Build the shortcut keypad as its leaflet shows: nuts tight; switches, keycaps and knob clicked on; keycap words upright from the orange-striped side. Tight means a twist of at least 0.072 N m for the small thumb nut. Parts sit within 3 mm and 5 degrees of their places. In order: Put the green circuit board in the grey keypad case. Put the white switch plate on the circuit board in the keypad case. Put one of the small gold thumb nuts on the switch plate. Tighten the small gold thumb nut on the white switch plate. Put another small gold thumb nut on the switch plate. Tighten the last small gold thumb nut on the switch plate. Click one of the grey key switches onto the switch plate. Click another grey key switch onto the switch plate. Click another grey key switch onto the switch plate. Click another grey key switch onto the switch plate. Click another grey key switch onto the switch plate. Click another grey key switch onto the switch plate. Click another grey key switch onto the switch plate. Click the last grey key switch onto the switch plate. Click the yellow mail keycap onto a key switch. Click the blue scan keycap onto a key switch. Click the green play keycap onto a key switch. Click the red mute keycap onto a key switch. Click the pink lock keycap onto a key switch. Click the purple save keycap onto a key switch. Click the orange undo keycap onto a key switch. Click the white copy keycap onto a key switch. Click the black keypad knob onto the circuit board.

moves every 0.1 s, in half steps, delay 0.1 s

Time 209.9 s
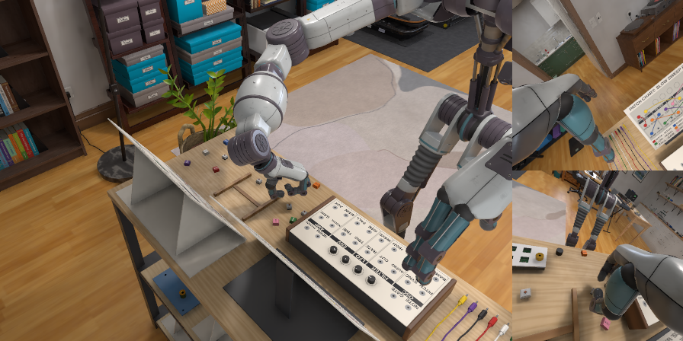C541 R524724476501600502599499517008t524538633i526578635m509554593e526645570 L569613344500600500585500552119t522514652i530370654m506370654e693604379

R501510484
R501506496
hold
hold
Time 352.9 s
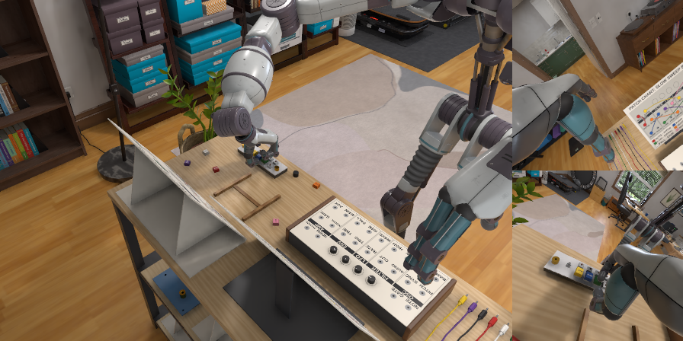C541 R504726521501600501583499556007t524538634i527576634m508555593e520632595 L569613344500600500585500552119t522514652i530370654m506370654e693604379

R445478500498536502500
R435480501498560500500e500494514
R440486503498574500500i501498497e502498520
R447492501498578500500i501498496e503504528
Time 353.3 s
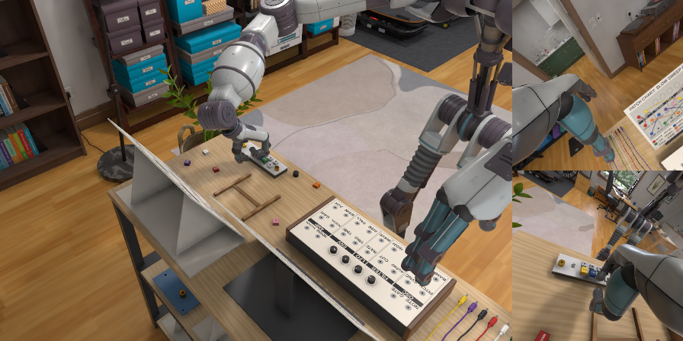C541 R495722520500600501593499537010t524538634i525581640m508555593e520631596 L569613344500600500585500552119t522514652i530370654m506370654e693604379

R451498501498578500500e506508535
R453500500498580500500e506508544
R453502500498580500500e509506549
R456504502498580500500e509506553
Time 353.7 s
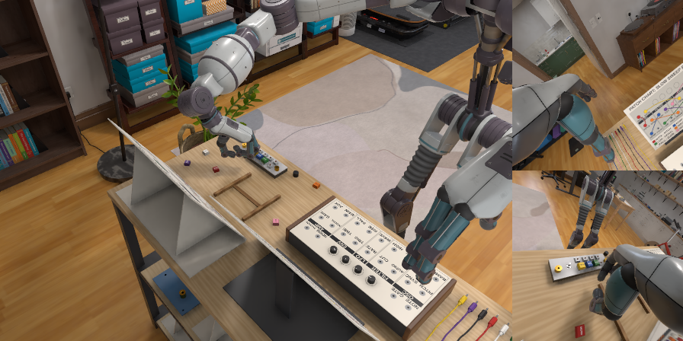C541 R485721520500600501598500482009t524537634i526579636m508555593e521632602 L569613344500600500585500552119t522514652i530370654m506370654e694604379

R456504502498580500500e510504557
R453506500498580500500e513504559
R451512501498578502500e512506557
R449514501496574503500e513504550
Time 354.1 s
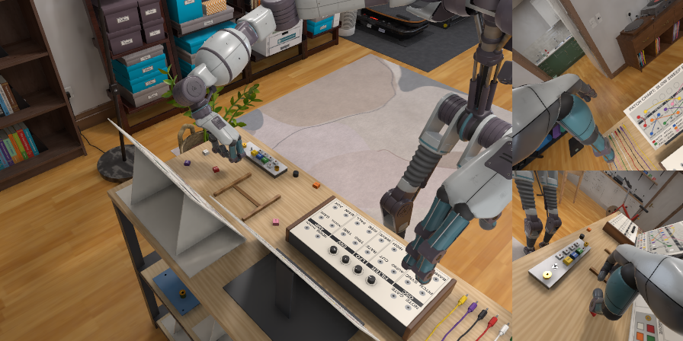C541 R474722521501600502569500427009t524537634i526579636m508555593e523634614 L569613344500600500585500552119t522514652i530370654m506370654e694604379

R451516501496566503500e511504539
R455516500496548501500e508504521
R465520500498526500500
R478516500498510502500
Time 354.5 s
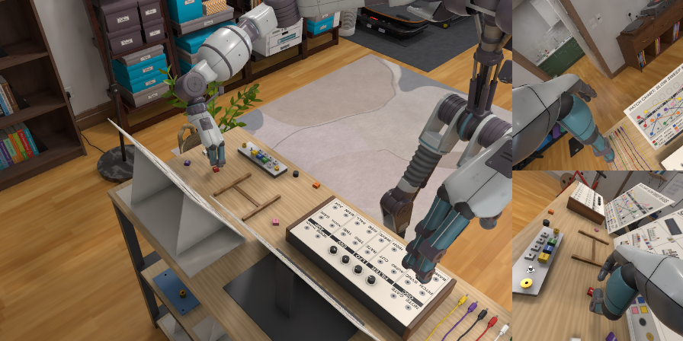C541 R464725521501600501535500406009t524537634i526579636m508555593e524635617 L569613344500600500585500552119t522514652i530370654m506370654e694604379

R487506498
hold
hold
hold
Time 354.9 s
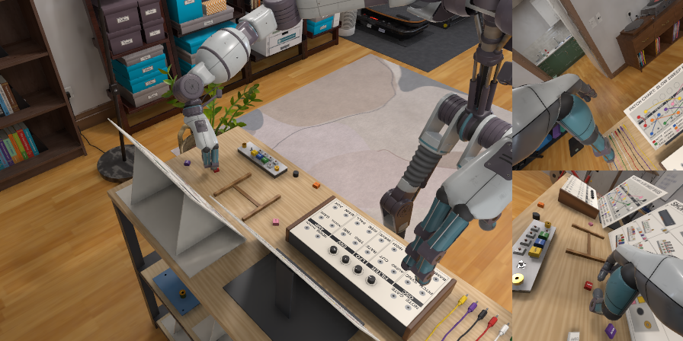C541 R462726521500600500533500406009t524537634i526579636m508555593e524635617 L569613344500600500585500552119t522514652i530370654m506370654e694604379

hold
hold
R508512499
R516522497
